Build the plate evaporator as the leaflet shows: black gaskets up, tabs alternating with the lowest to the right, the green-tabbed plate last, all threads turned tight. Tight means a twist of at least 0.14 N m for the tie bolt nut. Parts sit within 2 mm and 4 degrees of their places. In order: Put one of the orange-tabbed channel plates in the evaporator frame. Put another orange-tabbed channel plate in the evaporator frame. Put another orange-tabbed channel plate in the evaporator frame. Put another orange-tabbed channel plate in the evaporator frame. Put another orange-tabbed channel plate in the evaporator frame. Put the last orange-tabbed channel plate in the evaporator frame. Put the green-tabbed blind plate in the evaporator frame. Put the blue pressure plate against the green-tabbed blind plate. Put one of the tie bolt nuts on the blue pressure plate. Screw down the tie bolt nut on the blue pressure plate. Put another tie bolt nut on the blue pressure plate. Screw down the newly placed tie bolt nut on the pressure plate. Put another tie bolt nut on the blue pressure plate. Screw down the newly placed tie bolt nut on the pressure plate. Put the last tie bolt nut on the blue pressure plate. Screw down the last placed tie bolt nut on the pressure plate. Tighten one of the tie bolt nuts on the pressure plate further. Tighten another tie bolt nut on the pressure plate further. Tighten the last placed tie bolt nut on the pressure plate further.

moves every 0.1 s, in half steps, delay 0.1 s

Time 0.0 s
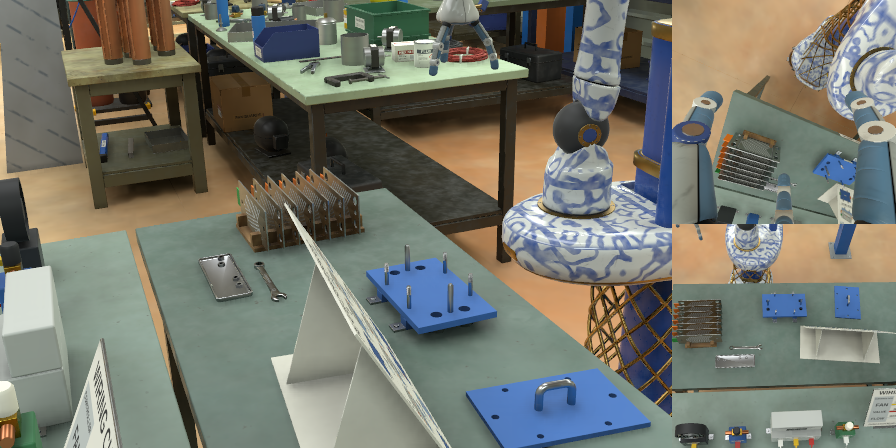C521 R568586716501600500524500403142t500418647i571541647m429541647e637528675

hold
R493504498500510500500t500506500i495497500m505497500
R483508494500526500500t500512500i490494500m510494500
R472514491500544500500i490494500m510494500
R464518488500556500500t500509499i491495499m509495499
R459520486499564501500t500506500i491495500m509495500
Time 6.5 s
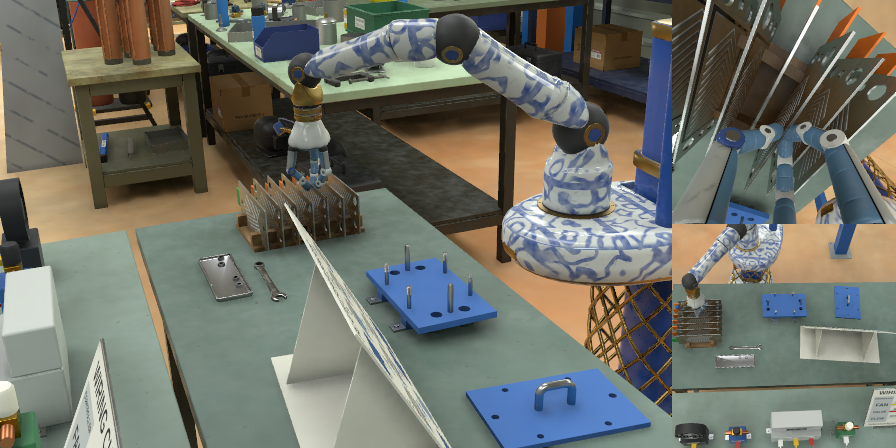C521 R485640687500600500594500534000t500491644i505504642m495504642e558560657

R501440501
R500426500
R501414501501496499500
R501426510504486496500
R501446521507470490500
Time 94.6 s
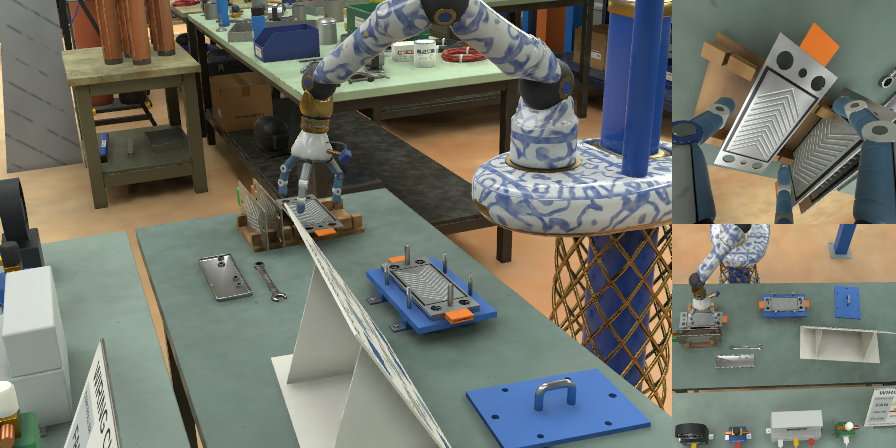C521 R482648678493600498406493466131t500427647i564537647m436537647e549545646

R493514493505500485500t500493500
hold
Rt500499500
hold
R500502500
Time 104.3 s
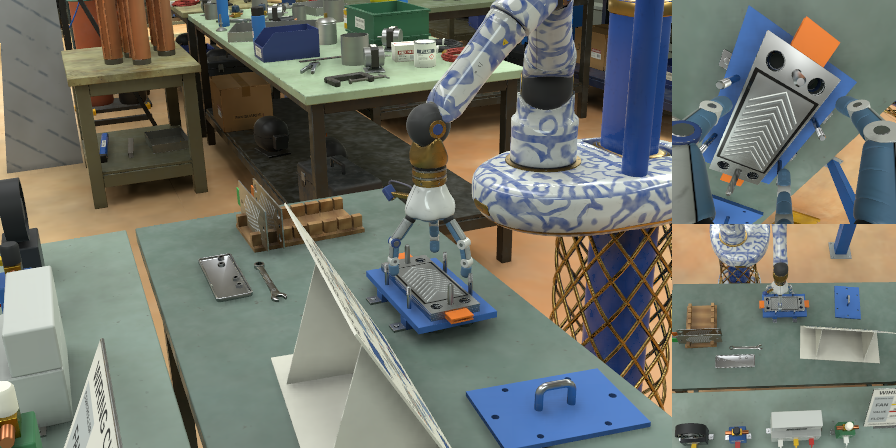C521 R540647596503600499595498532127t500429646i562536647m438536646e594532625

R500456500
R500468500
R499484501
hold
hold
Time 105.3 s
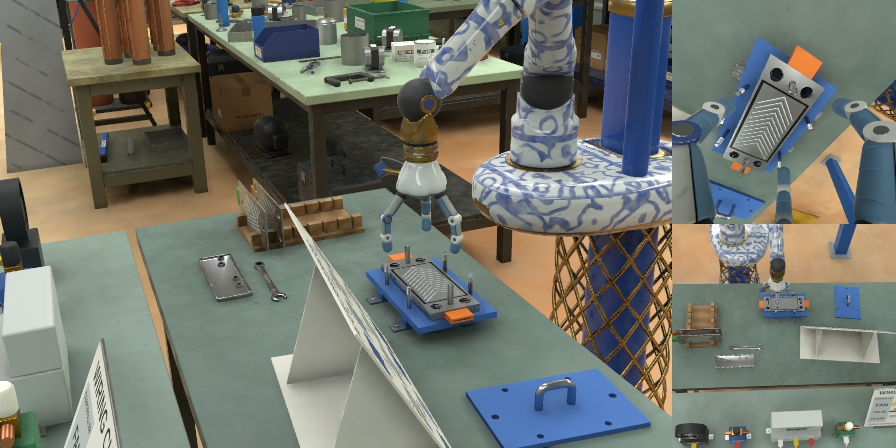C521 R534639603503600499595498532110t500437646i554532647m446531646e592528630

R427490578t500506500i490494500m511494500
R422488583t500504500i490494500m511494500
R420490584t500505500i490494500m511494500
R422490586500498503500t500507500i490494500m511494500
R422488583t500509500i490494500m510494500
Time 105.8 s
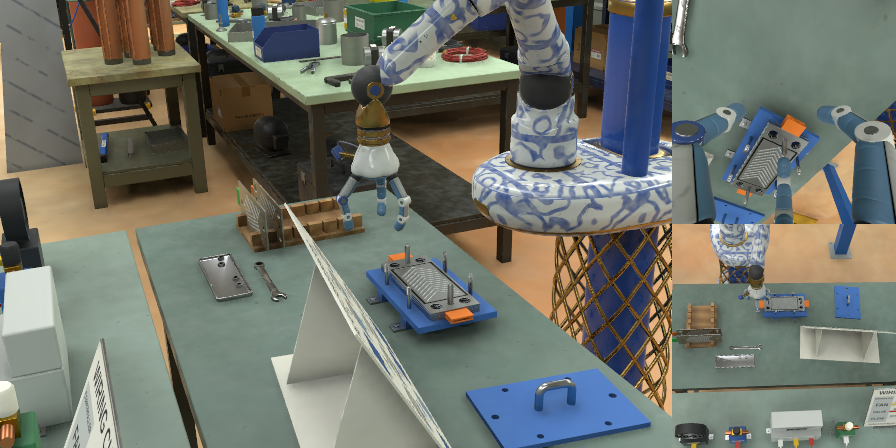C521 R514637624502600499594498533081t500446646i540523647m461522646e579528635

R422488586t500509500i490494500m510494500
R420490584501500501500t500510500i490494500m510494500
R423490585t500512500i489494500m510494500
R422488586t500512500i489494500m510494500
R423490585501500501500t500512500i489494500m510494500
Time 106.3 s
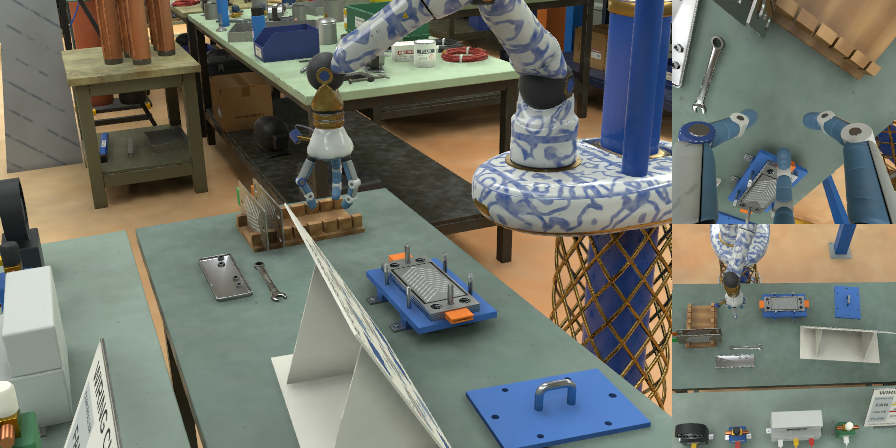C521 R493634646502600499594498533048t500462646i526515647m476514646e564533643

R423490582t500512500i495497500m504498500
R422490583501500504500t500511500i495497500m504498500
R423490585t500508500i499499500m501500500
R425490583500498503500t500501499i493496498m506496498
R426490579t500501500i498499500m501499500
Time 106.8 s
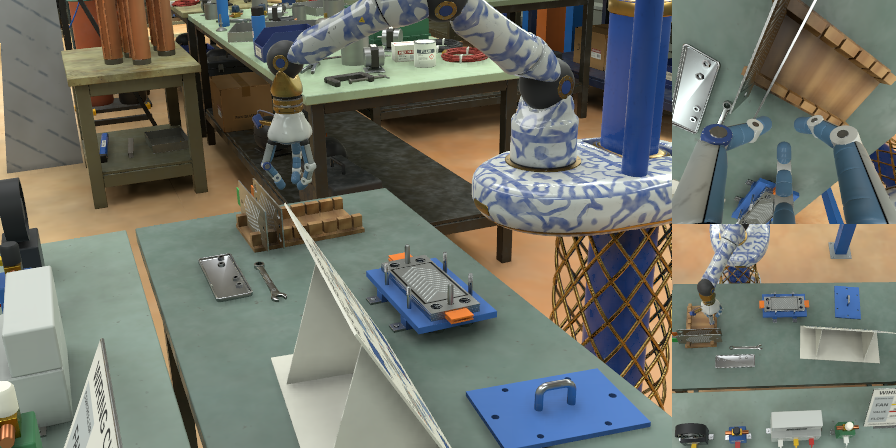C521 R475631665501600500594499533029t500476646i519511647m481511647e551539650

R433494569i499499500
R455508548t500505499i497498498m503498498
R475522526t500501500i501500500m499501500
R491518508i499500500m501500500
Rt500502499i497498499m503498499
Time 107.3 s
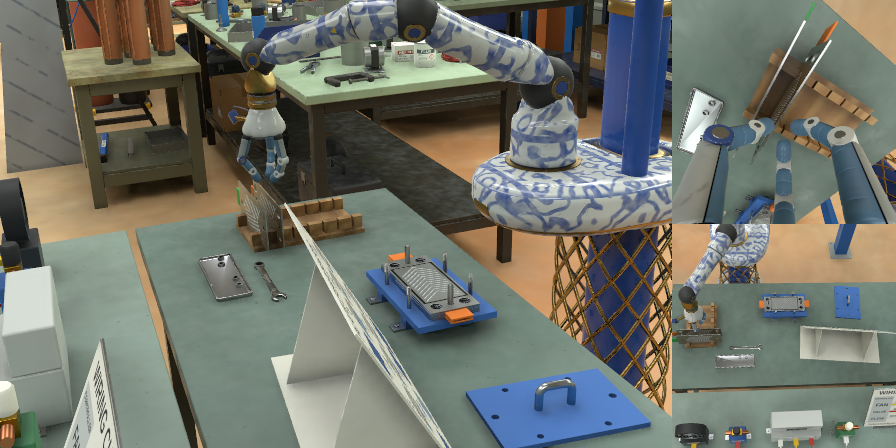C521 R462634679501600500594500534024t500478646i516509646m484509646e538550661

Rt500504499i494497498m506497498
Rt500500501i502501501m498501501
R500502500t500502500i497499499m502499499
R500514500t500501501i502501502m499501502
R501526499t500504500i500500501
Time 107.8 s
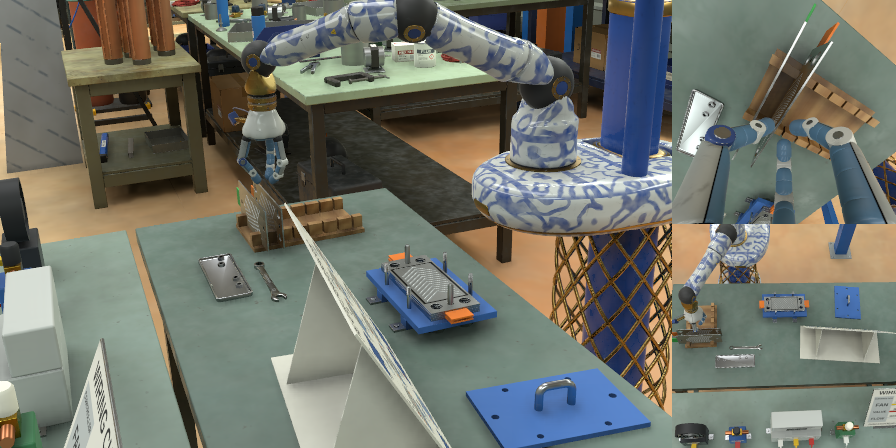C521 R462635679500600500594500534017t500480646i513508645m487508645e538551661

R501532499t500503501
R500532500t500504498i494496497m505497497
R497528500t500511495i485491492m515491492
R496522498t500501501i501500501m499500501
R496512498t500498502i505503503
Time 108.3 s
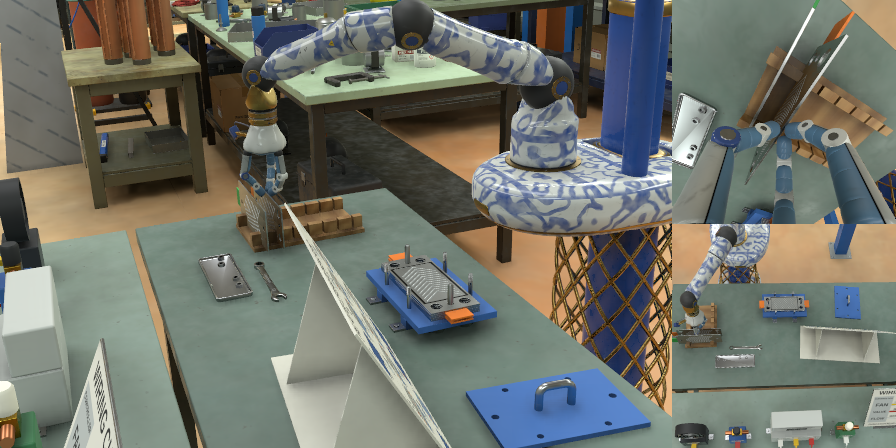C521 R461642678500600500594500534003t500488644i507504643m493504643e537554661

R499506499t500497501i503502502m496502502
Rt500498500i504502501m497502501
Rt500502501i498499501m502499501
Rt500503501i497498501m503499501
Rt500504500m503498500
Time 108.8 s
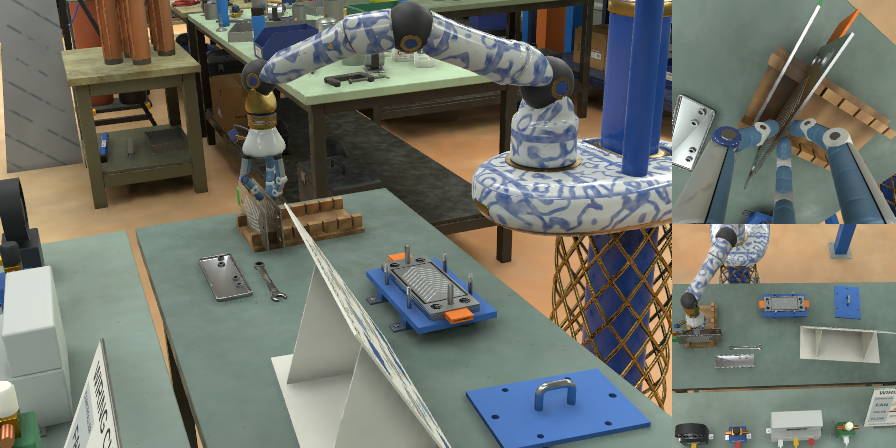C521 R461643678500600500594500534011t500486647i511506647m489507647e536555660

Rt500505500i495497500m505497500
Rt500505500i495497500m504497500
Rt500499500i495497499m504497500
Rt500505497i493495495m506496496
Rt500515491i482489486m517489487
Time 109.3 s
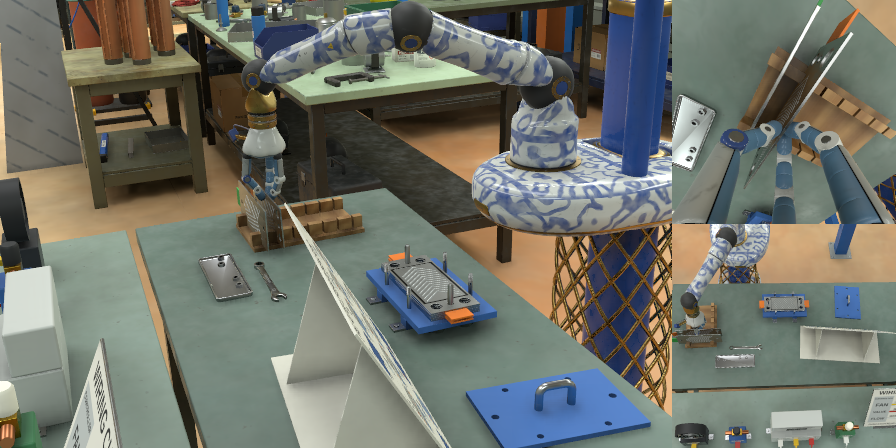C521 R461643678500600500594500534004t500488647i507505648m492505648e536555661

Rt500524485i473484476m527485477
Rt500525484i472483474m528484475
hold
hold
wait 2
Re500506492
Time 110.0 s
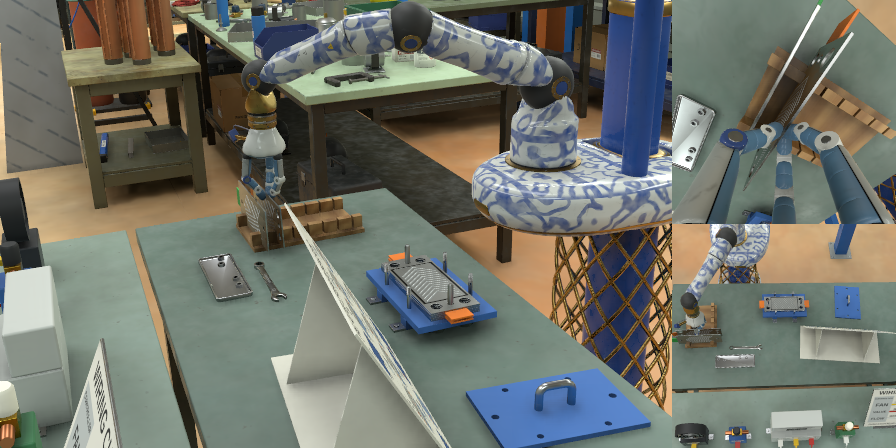C521 R461643678500600500594500534000t500490646i505504646m495504645e536555660

Re501518475
R501500499e499532462
Re500540456
Re498544460
R500500500e498548463
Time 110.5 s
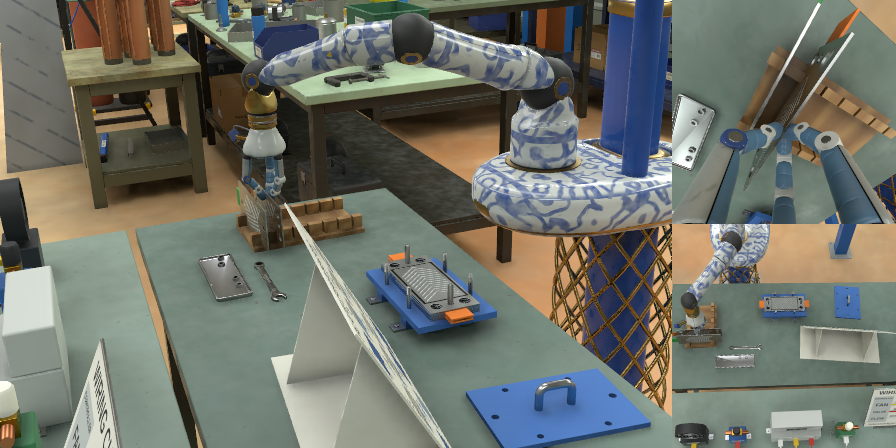C521 R461643678500600499594500534000t500490646i505503645m495504645e536563652

R501502499e497552467
R501502499501500499500e498558472
R501490499e496546482
R500470500
R501454501
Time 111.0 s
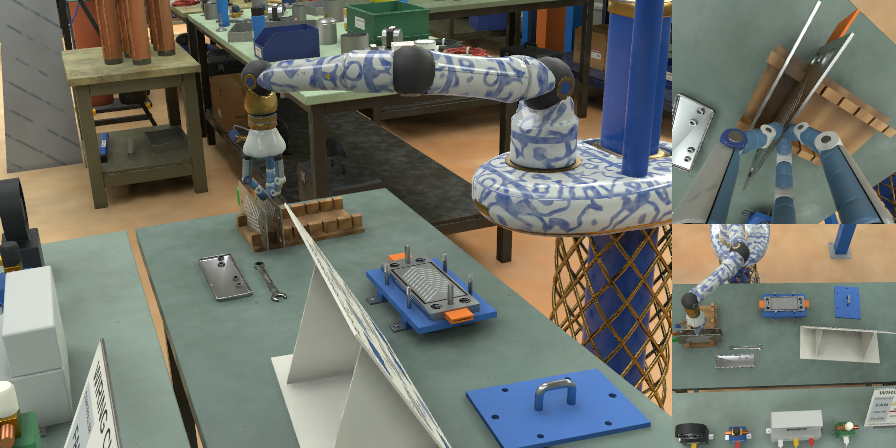C521 R461641678500600500594500534000t500491646i505503645m495503645e536573646

R501444501
R500432500
R499414501
R503412492500488500500
R506428469500470500500
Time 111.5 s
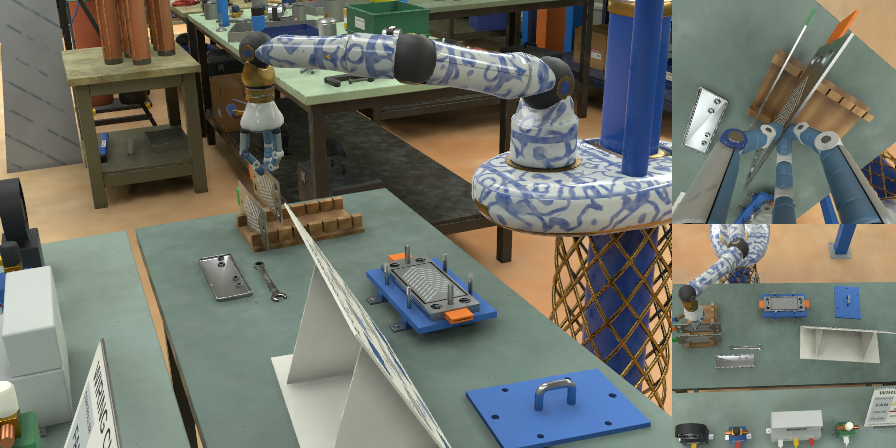C521 R461624678500600500594500534000t500491646i505503645m495503645e537564648

R511450445500450500500
R513468427501434499500
R517478420501424499500e526488464
R522484418500420500500e531488460
R531490423500420500500
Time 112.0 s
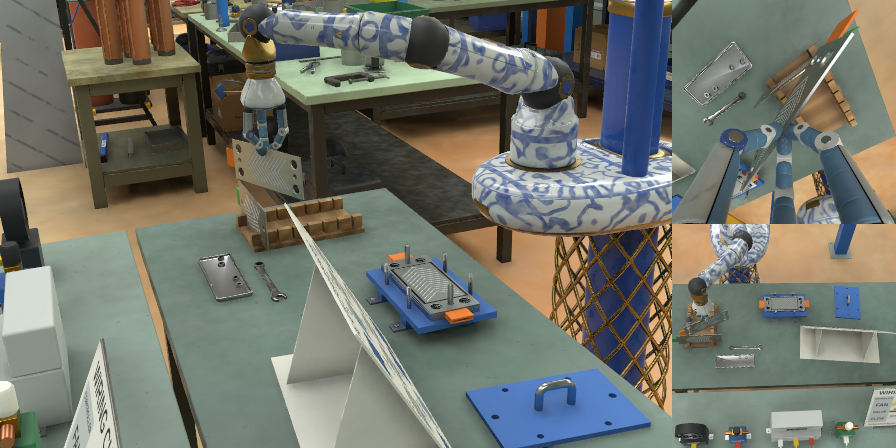C521 R464614663500600500568500573000t500491646i505503645m495503645e542560643

R545498432500422500500
R554504435501422499500
R558506436501422499500
R561508436501420499500
R562510438501420499500e563478459
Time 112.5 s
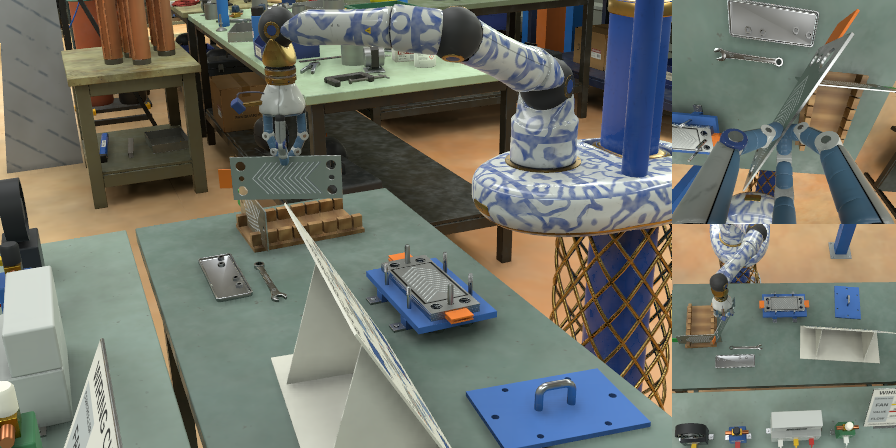C521 R478614643500600500494500600000t500491646i505503645m495503645e560552628

R559510438503420500500e567482461
R561508436507420504500
R559508438514424512500
R558508442522430520500
R558506442525434529500
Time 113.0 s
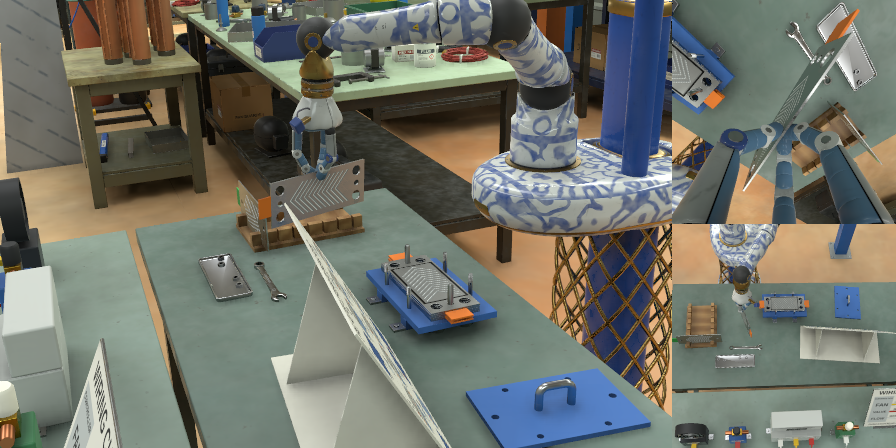C521 R493617627492600505431491571000t500491646i505503645m495503645e582547617

R558506442525434535500e638496465
R556506446522434540500e639490483
R554508449516436543500e627456523
R555508450510436543500e600418565
R556508452506436544500e563398595
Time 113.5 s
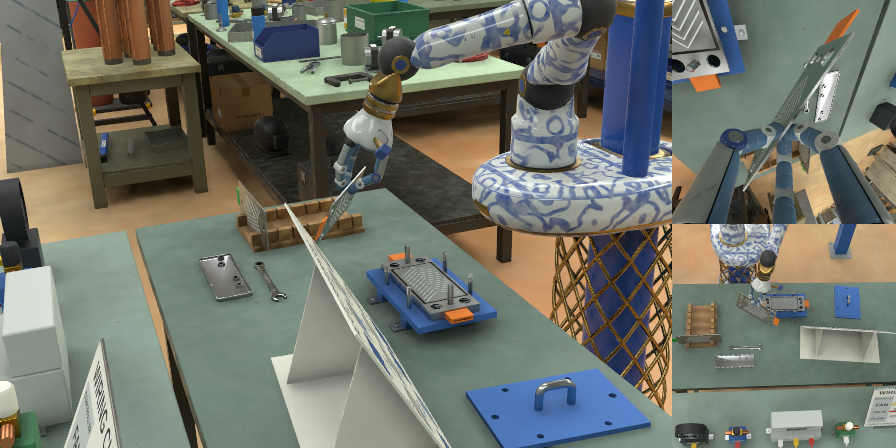C521 R506619615458591508412458522000t500491646i505503645m495503645e610542615

R561510445500440550500e537410594
R568514435494448555500
R582520433489460561500
R598530440482476565500
R603540454479488565500e620610429
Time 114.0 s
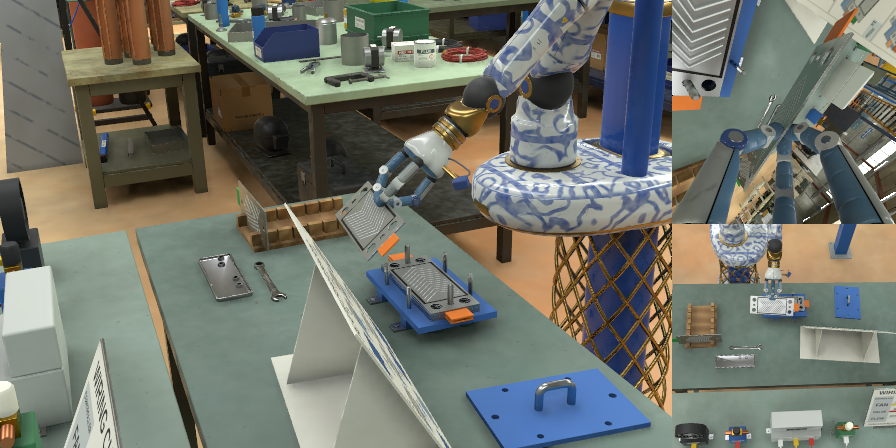C521 R524623597421557476446418483000t500491646i505503645m495503645e628529629

R601546470479496562500e640654430
R587550484480500552500e613652447
R564548492485500539500e563620465
R537548498491502525500e529588472
R517544498495502513500e510564479
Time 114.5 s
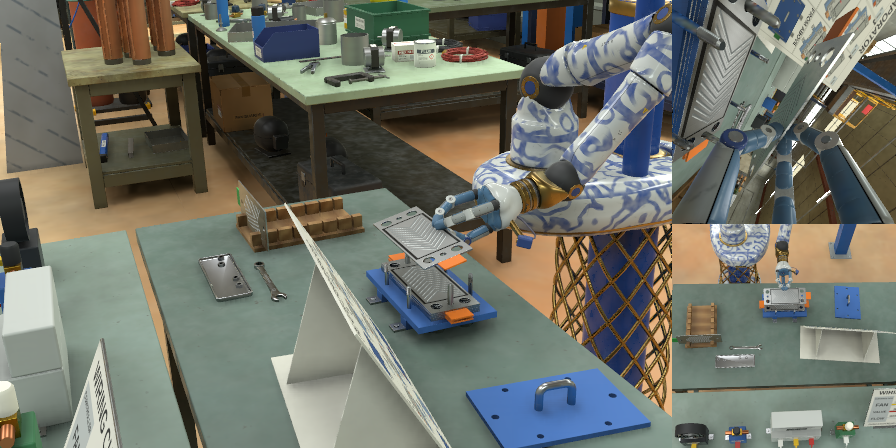C521 R545633591406512467489401495000t500491646i505503645m495504645e651561617

R507532499497500506500
R500516500
hold
hold
hold
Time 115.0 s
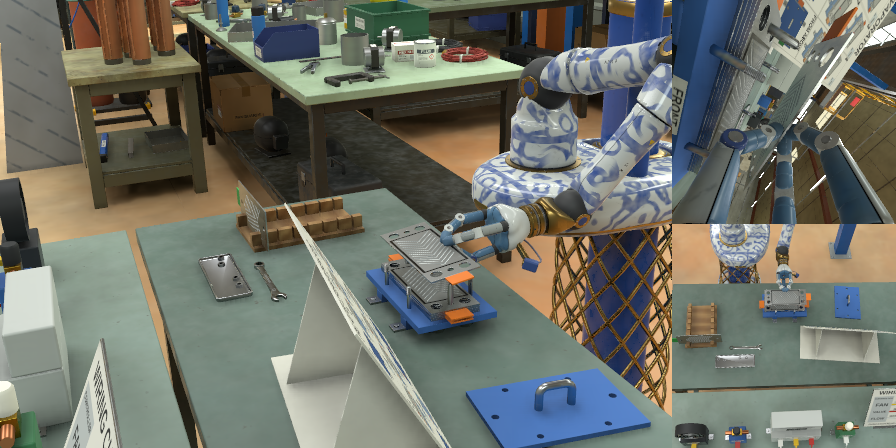C521 R546638591406508467493400497000t500491646i505503645m495504645e652566615

R501506501503500494500
R500512503504500490500
R500516503503500489500
R499516501503500489500
R500518500
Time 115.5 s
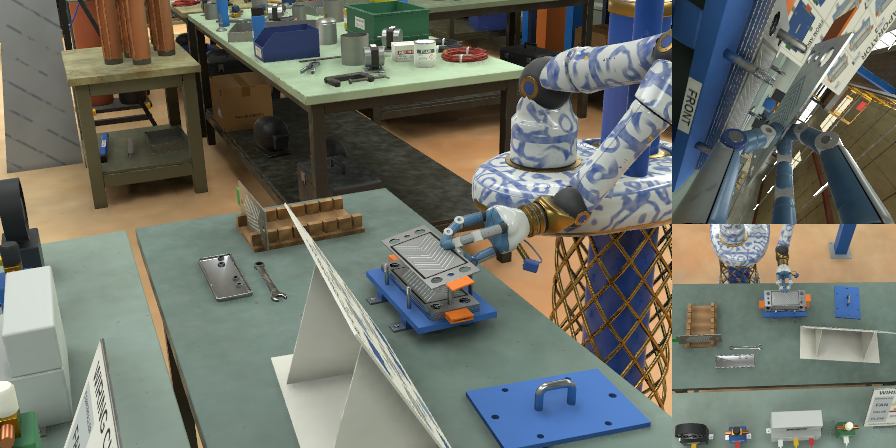C521 R546641591407515468486401495000t500491646i505503645m495504645e650564615

R500518500502500496500
R499516501502500493500
R499514501505500487500
R499512501508500479500i473483475
R499508499509500472500
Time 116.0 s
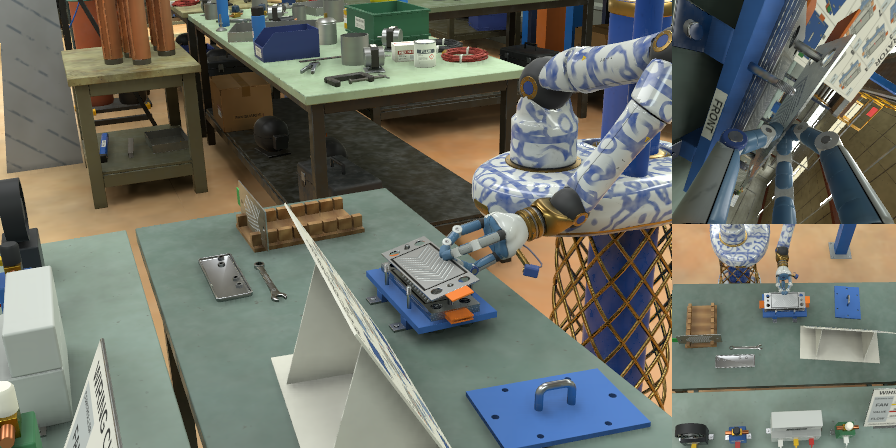C521 R546646591408523468478403492000t500491646i505504645m495504645e647561614

R497506500509500469500
R497504500509498469500
R497506500509498469500e466446516
R497508500511500471500e477460516
R499506499506500480500e487478510
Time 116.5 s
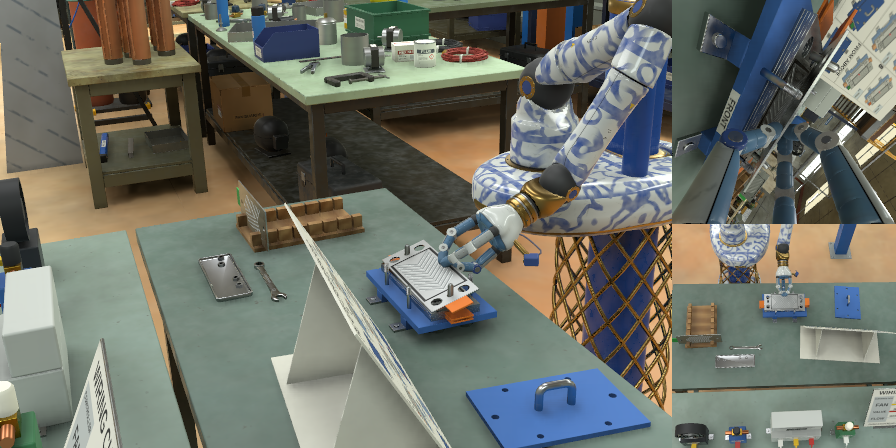C521 R546648591418549471454413484000t500490646i505504646m495504645e638547618

hold
hold
hold
R500500500500500500500
hold
hold
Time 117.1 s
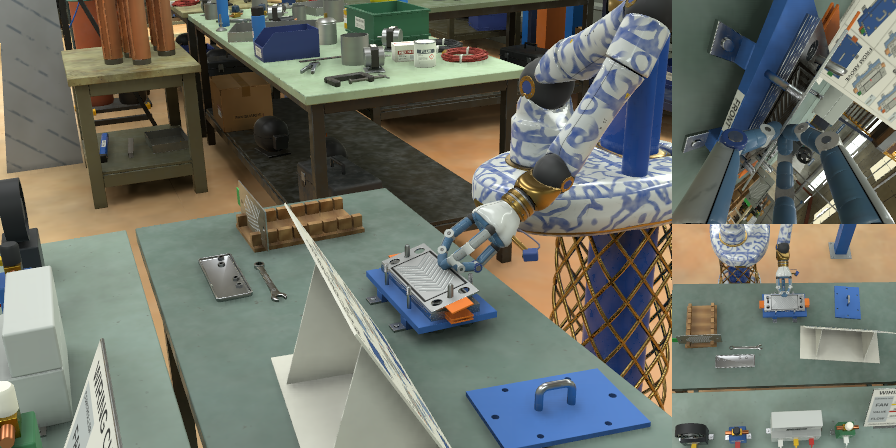C521 R546649591420553472449415483000t500489647i505504646m495504645e638546618

hold
Rt500524485i474483477m525484478
Rt500515491i484489487m516490487
Rt500503497i501498497m500498497
Rt500496500i509503501m491503501
Rt500496500i510503502m491503502
Rt500496500i508503502
R504500502i504502501
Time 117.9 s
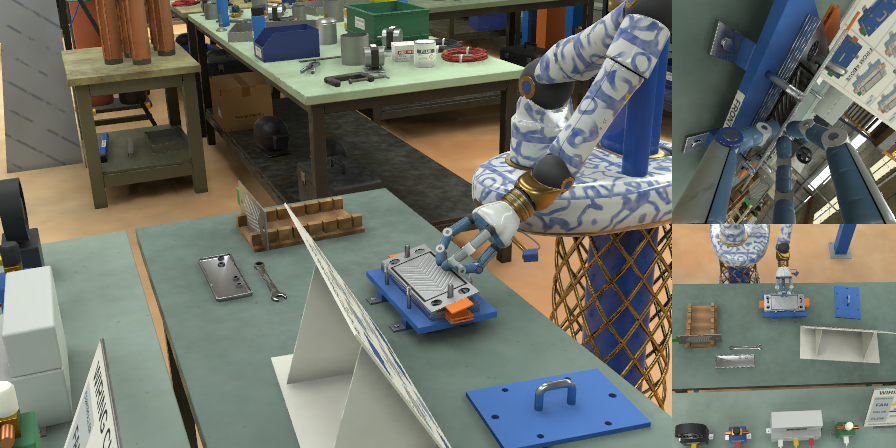C521 R546649591421554472449416483014t500484647i513507646m487507646e638546618

R515500505501500499500e527508508
R520500506m500501500e534508509
R513500505t500501500i499500500m501500500e507498504
Re477484499
R503498503t500496500i503502500m497502500
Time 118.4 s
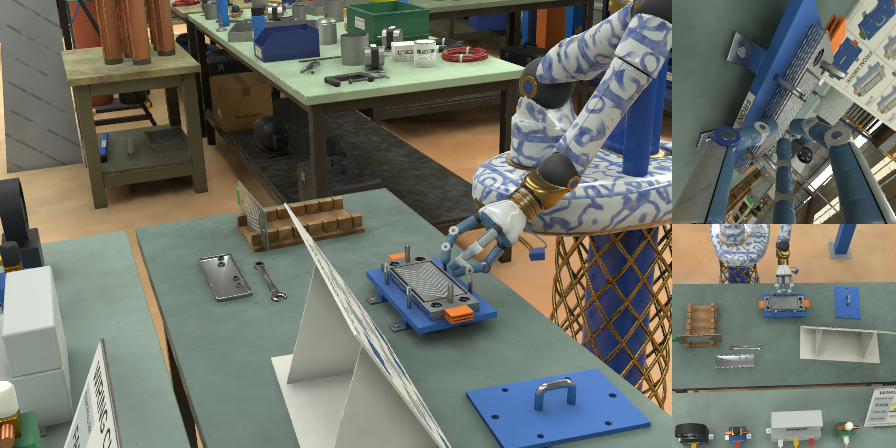C521 R549649592421554472449416482016t500484647i514508647m486508647e640545619

R514494506t500496500
R520478506e531488523
R513454505e534474539
R508444503e519460546
R506446503e503454544
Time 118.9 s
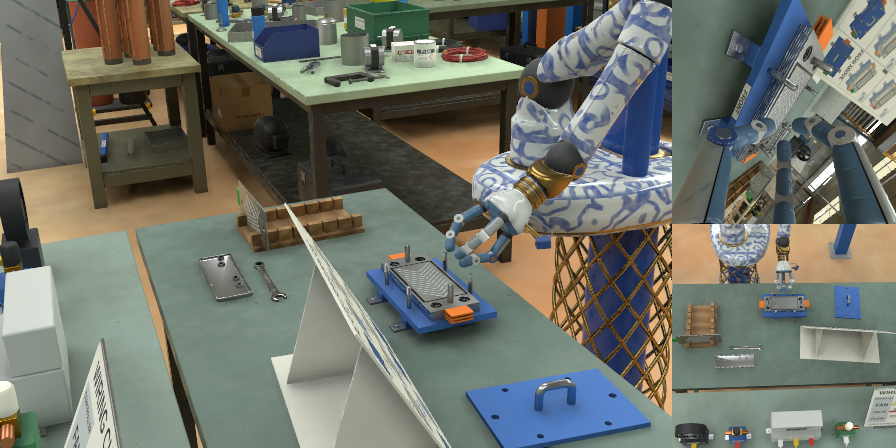C521 R552641593421555472448416482024t500480647i517510647m483510647e644539627

R501462501e499468531
R500482500e501488513
hold
hold
R499500501
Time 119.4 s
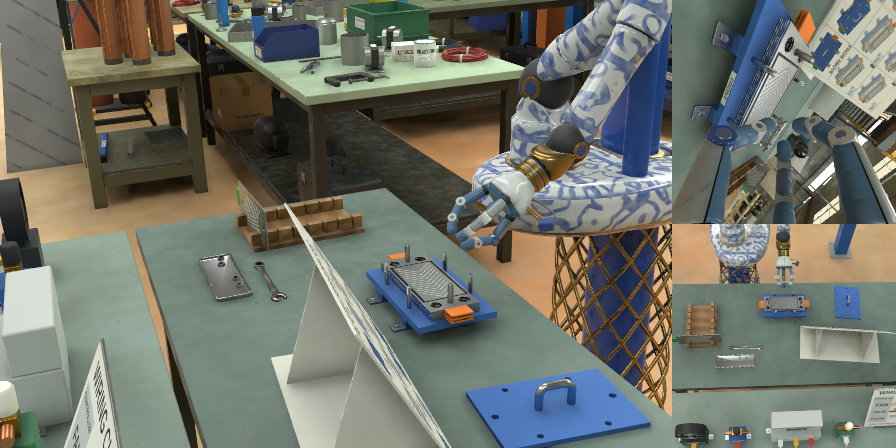C521 R553636593421555472448416482024t500480647i517510647m483510647e644535631

B502504500
B508514501
B516527501
B522538501
B525544502
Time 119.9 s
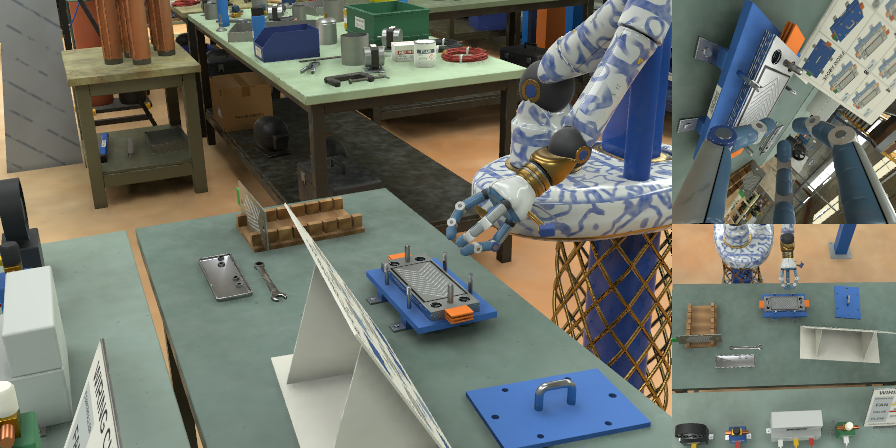C521 R551636585421554472449416482024t500480647i517510647m483510647e642535624

B524542502
B520535502
B513523501
hold
hold
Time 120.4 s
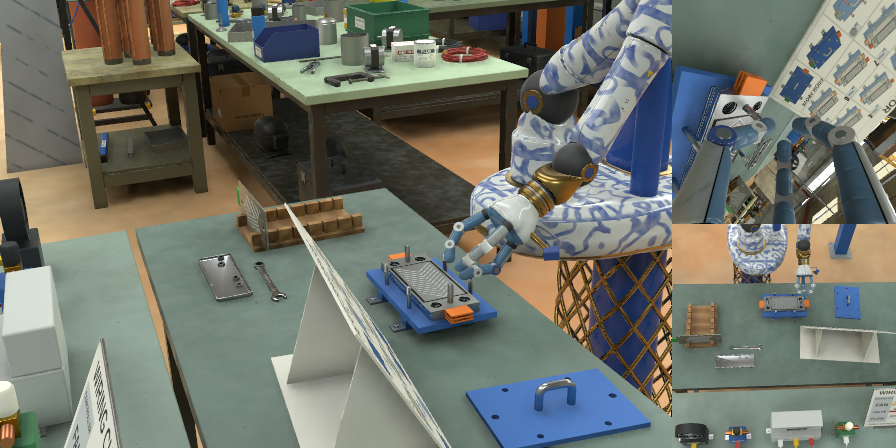C521 R548636564421555472449416482024t500480647i517510647m483510647e639535603

hold
hold
hold
hold
hold
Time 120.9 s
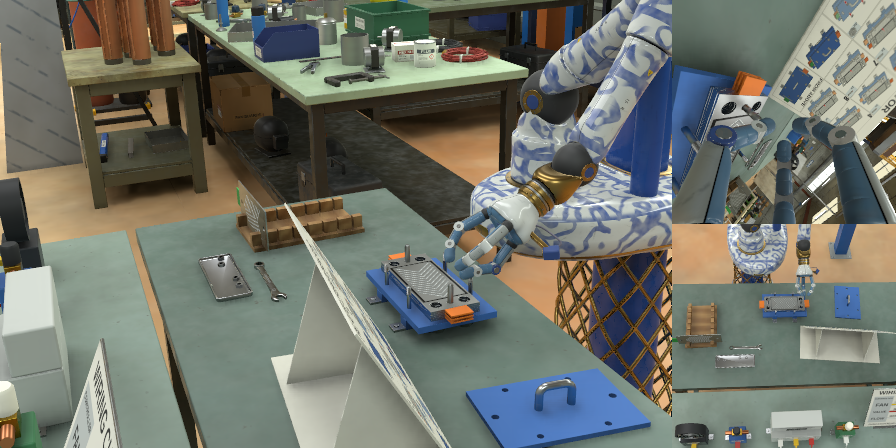C521 R548636565421554471449416482024t500480647i517510647m483510647e639535602

hold
R479498507502500493500e479488498
R454496516506500486500e452476499
R429494524509500478500e418460501
R413494531511500471500e389450509
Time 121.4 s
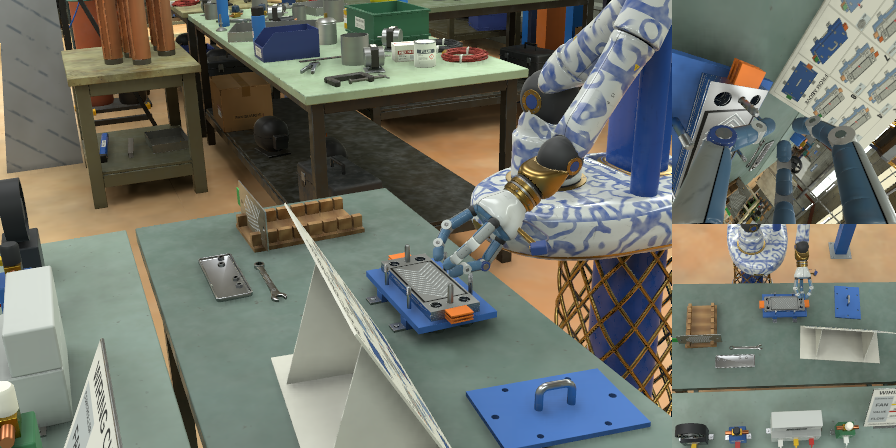C521 R540636567426563474441422479024t500480647i517510647m483510647e629530602

R404492542512502466500e366444525
R400492551511506465500e360448542
R407490567509512463500
R418490576509522463500
R427490578507536463500
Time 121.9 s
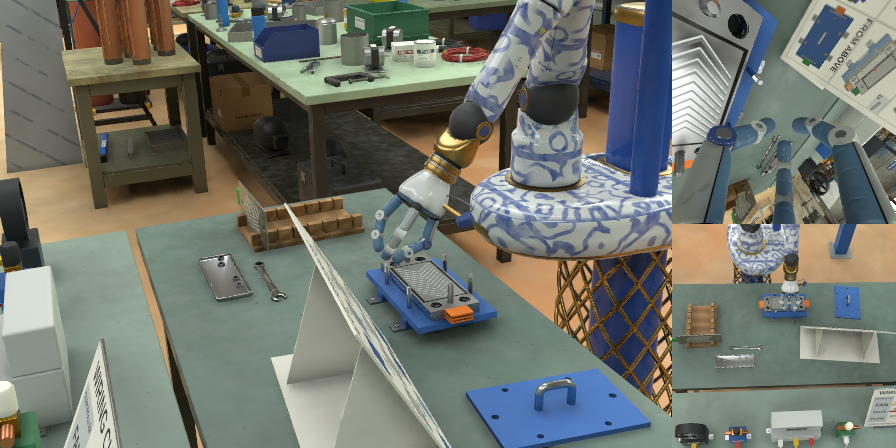C521 R517635582448585486418447479024t500480647i517510647m483510647e598520610

R433492575504548466500
R441496565501556469500
R446496560498558472500
R449496557495560474500
R449496560493560476500
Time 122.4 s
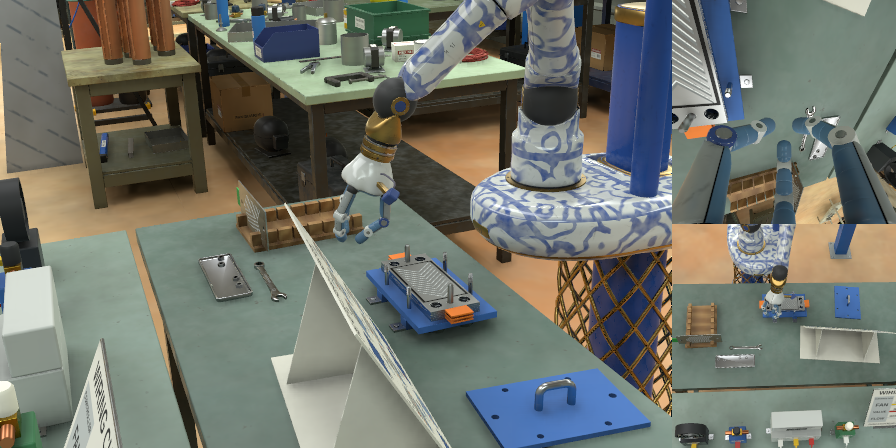C521 R502634600472596505407472525024t500480647i517510647m483510647e585526605

R449498560491558476500
R449498560488558478500
R448496561488560481500
R448496561488562484500
R448496564489562488500
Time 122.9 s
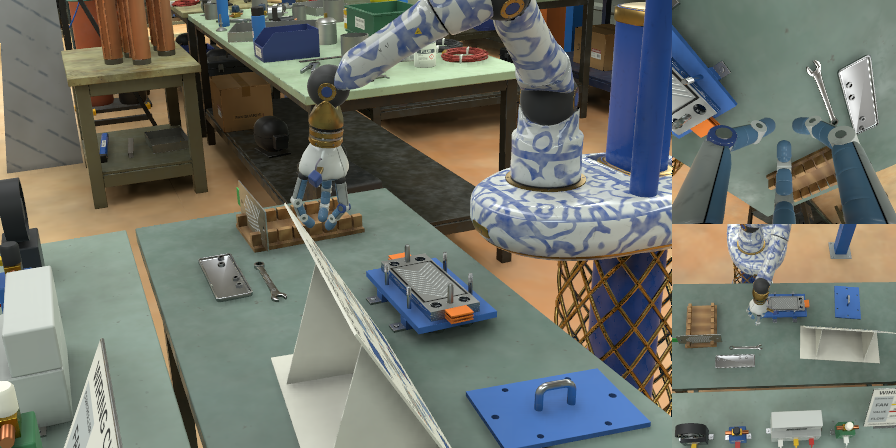C521 R489633615494600505432492572024t500480647i517510647m483510647e565535605

R448496564490562493500
R449496562492562497500
R449498562493564498500
R448496564496564498500e447538520
R448496564497564500500
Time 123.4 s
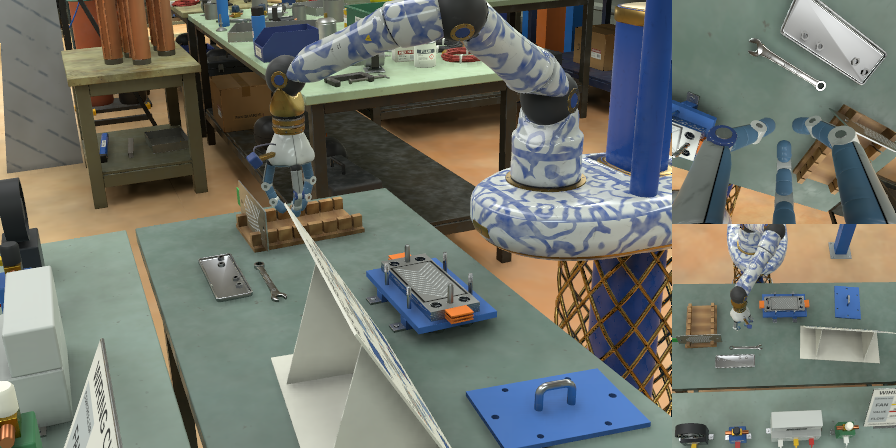C521 R475632631501600500483500599024t500480647i517510647m483510647e549544611

R449498562499562501500
R450496564500564503500
R449496565500564503500
R453496564499564501500
R460498568499564501500
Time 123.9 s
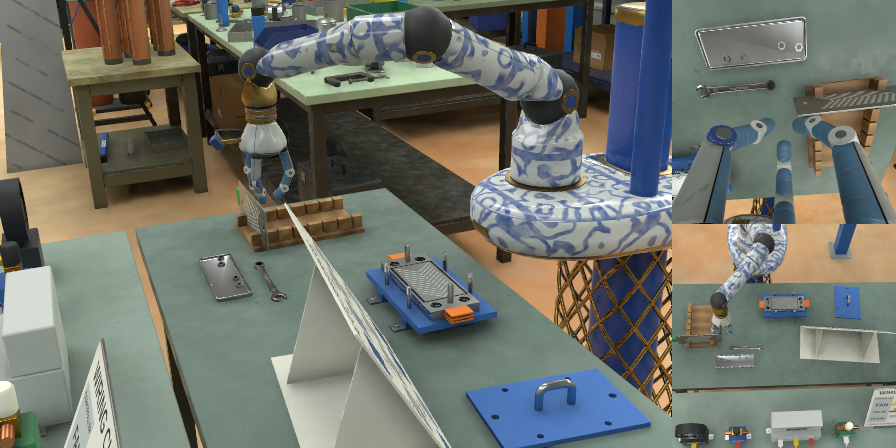C521 R462631648500600500541500591024t500480647i517510647m483510647e537554620

R470496573499564501500
R478496576500564500500
R484496579500564500500
R487498579500562503500
R488500575500560503500
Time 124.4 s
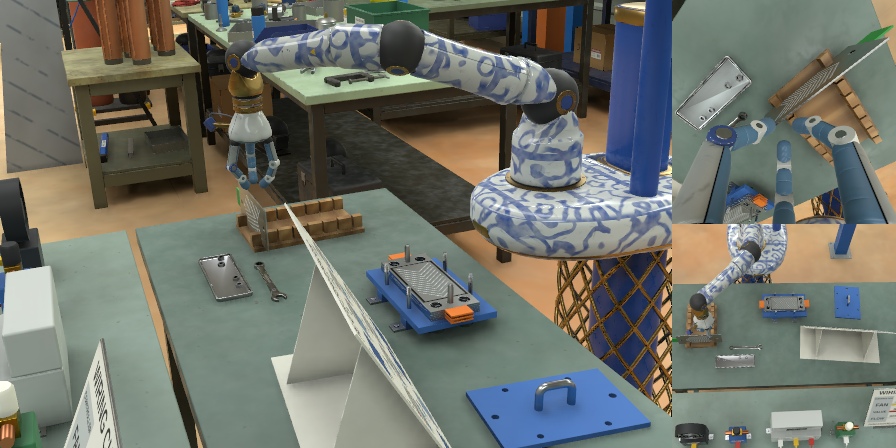C521 R456630668500600500585500553024t500480647i517510647m483510647e529560633

R492514552500542500500
R494524528500524500500
R497518511
hold
hold
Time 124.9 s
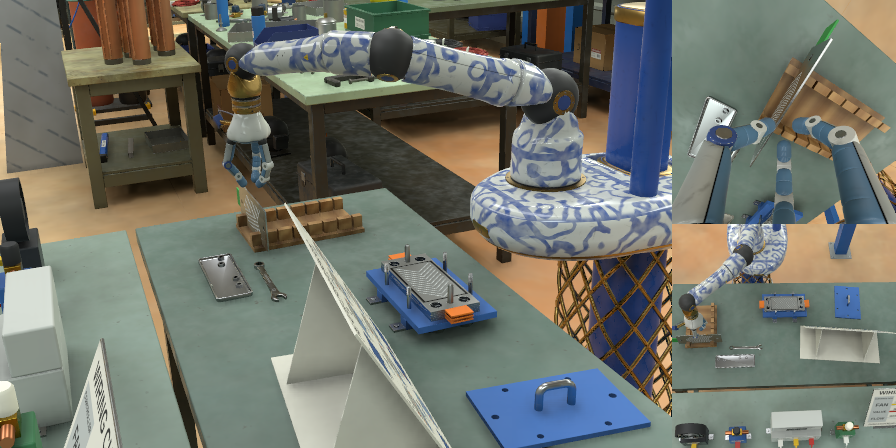C521 R454634676500600500594500534024t500480647i517510647m483510647e526563638

hold
hold
hold
R499514499t500502500i499499500m501499500
R499530499t500506497i492496496m508495496
R499536499t500502500i498499500m502499500
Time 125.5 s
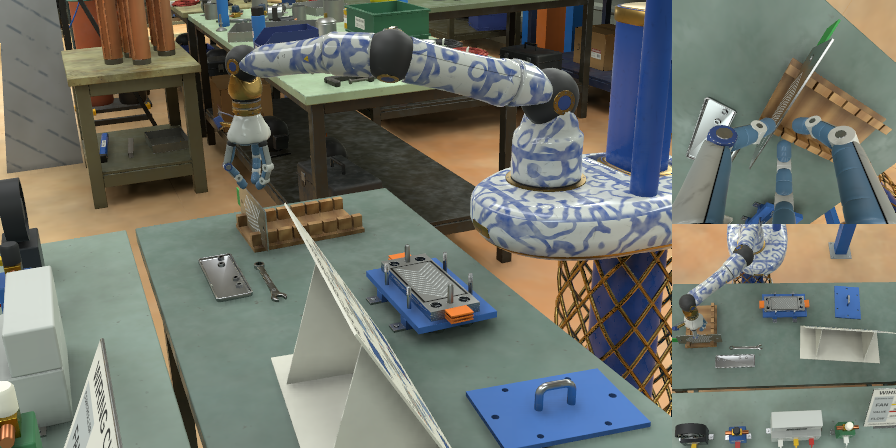C521 R454637675500600500594500534020t500482646i516509646m485509646e525565638

R499534499t500503499i495498498m505497498
R499528499t500509496i488493493m512493493
R496522498t500499501i501501501m499500501
R496512498t500504498i494497497m506497497
Rt500506498i494496497m506496497
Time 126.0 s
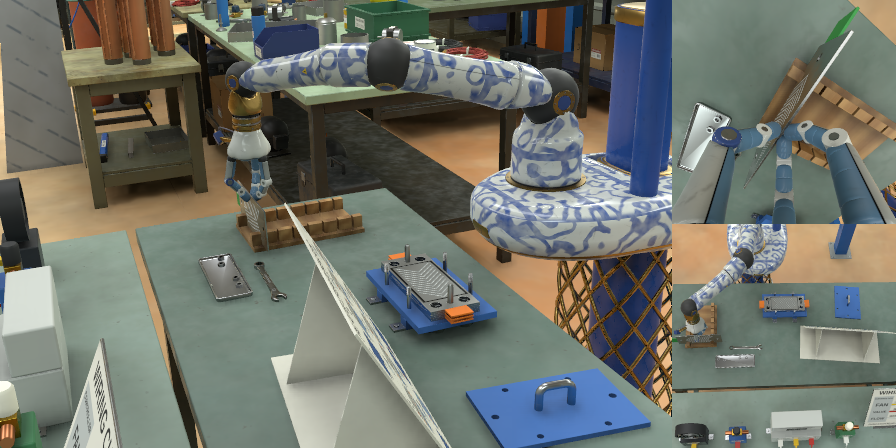C521 R453643675500600500594500534008t500486645i510506644m491505644e524568638

R500500500
Rt500508496i491494494m509494494
Rt500516491i482489487m519489486
Rt500518488i479488483m521487482
Rt500519488i479488483m522487482
hold
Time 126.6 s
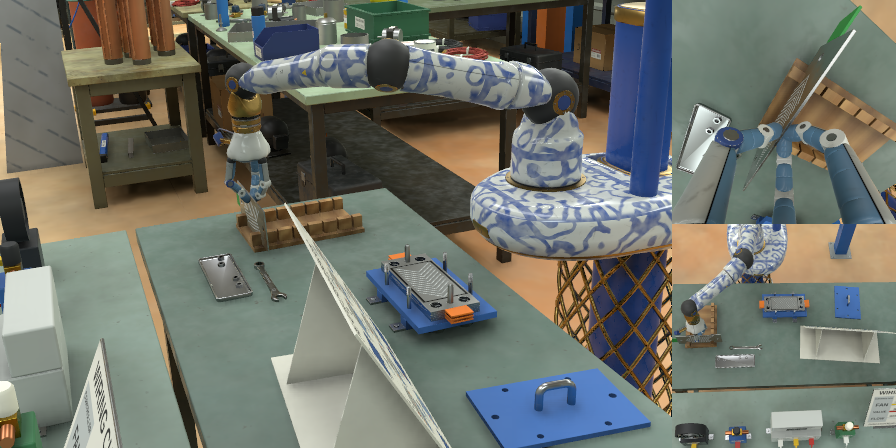C521 R453644675500600500594500534000t500490643i505504642m495503642e524568638

Rt500518489m521487483
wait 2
R500480500
R500458500
R500446500
R501440501
